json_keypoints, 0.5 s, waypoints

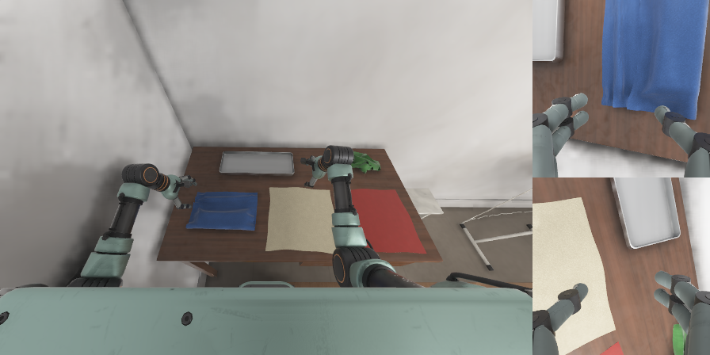R 591 -173 925, 37 15 -91, 92 -22 34, 79, tips 0 -49 146, 12 47 147, -12 47 147. L 493 335 904, 25 -25 -94, -97 0 -26, 79, tips 0 49 146, 12 -48 147, -12 -47 147. Base. Head 0 55. Camera 125 26 1561, 57 -1 -82, 0 -100 2
{"right": {"points": [546.2, -191.1, 1034.7, 545.8, -162.0, 908.2, 636.4, -183.3, 941.7], "thumb": [0.0, -48.7, 145.8], "index": [11.5, 47.5, 146.5], "middle": [-11.5, 47.4, 146.8]}, "left": {"points": [463.0, 364.5, 1016.8, 444.8, 334.8, 891.7, 540.8, 335.1, 917.1], "thumb": [0.0, 49.0, 145.6], "index": [11.5, -47.5, 146.9], "middle": [-11.5, -47.3, 146.9]}, "base": [0.0, 0.0, 0.000], "head": [0.001, 0.959]}

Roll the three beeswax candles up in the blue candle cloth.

{"right": {"points": [545.8, -191.6, 1035.8, 545.3, -162.5, 909.2, 636.4, -183.9, 943.0], "thumb": [0.0, -49.0, 145.8], "index": [11.5, 48.4, 146.4], "middle": [-11.5, 47.6, 146.7]}, "left": {"points": [459.5, 342.6, 1017.8, 417.2, 304.0, 889.5, 557.6, 332.9, 917.8], "thumb": [0.0, 72.9, 145.8], "index": [11.5, -71.9, 146.8], "middle": [-11.5, -71.6, 146.8]}, "head": [0.002, 0.959]}
